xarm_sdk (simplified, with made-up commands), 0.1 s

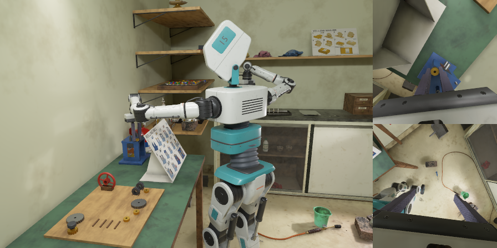R 300 -400 339, 0 0 -100, 0 -100 0, 128. L 558 351 168, 1 0 -100, 13 99 0, 26. Base. Camera -910 1092 659, 77 -60 -24, -62 -78 -2
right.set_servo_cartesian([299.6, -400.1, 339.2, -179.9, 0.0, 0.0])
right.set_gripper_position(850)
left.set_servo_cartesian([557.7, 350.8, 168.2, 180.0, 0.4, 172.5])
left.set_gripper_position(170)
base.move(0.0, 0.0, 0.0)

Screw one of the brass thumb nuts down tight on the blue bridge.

right.set_servo_cartesian([300.1, -399.9, 339.1, -179.9, 0.0, 0.0])
left.set_servo_cartesian([557.8, 350.8, 165.4, 179.7, -0.1, 173.0])
left.set_gripper_position(236)
base.move(0.0, -0.1, 0.0)
